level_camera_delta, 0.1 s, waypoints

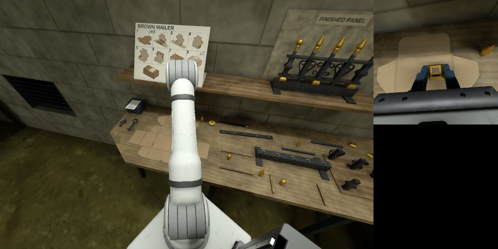R -18 688 799, 3 82 58, 97 11 -21, 31. Base. Camera 774, 0 70 72, 100 0 0

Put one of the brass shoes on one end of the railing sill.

R610490440495541501469 B500500500
